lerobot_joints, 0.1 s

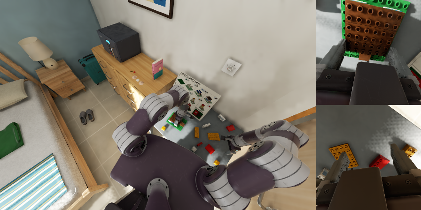R joints 30 47 48 72 2 14 40, 379 -372 80, -1 1 -100, -95 -31 0, 94. L joints -22 62 35 64 5 19 95, 446 27 51, 0 -3 -100, 98 -20 0, 94. Torso joints 815. Base. Camera 5 28 937, 48 23 -85, 43 -90 0
{"right_j1.pos": 30.1, "right_j2.pos": 47.0, "right_j3.pos": 47.6, "right_j4.pos": 71.9, "right_j5.pos": 1.8, "right_j6.pos": 14.1, "right_j7.pos": 40.1, "right_grip.pos": 100, "left_j1.pos": -21.9, "left_j2.pos": 61.8, "left_j3.pos": 35.4, "left_j4.pos": 63.7, "left_j5.pos": 5.1, "left_j6.pos": 18.6, "left_j7.pos": 95.3, "left_grip.pos": 100, "t1.pos": 815.4, "forward.pos": 0.0, "left.pos": 0.0, "turn_left.pos": 0.0}

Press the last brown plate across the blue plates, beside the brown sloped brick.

{"right_j1.pos": 31.3, "right_j2.pos": 45.1, "right_j3.pos": 50.2, "right_j4.pos": 74.6, "right_j5.pos": 0.7, "right_j6.pos": 10.4, "right_j7.pos": 33.9, "right_grip.pos": 60, "left_j1.pos": -22.5, "left_j2.pos": 56.5, "left_j3.pos": 36.1, "left_j4.pos": 68.0, "left_j5.pos": 0.4, "left_j6.pos": 18.8, "left_j7.pos": 100.9, "left_grip.pos": 100, "t1.pos": 815.5, "forward.pos": -0.2, "left.pos": 0.1, "turn_left.pos": 0.0}
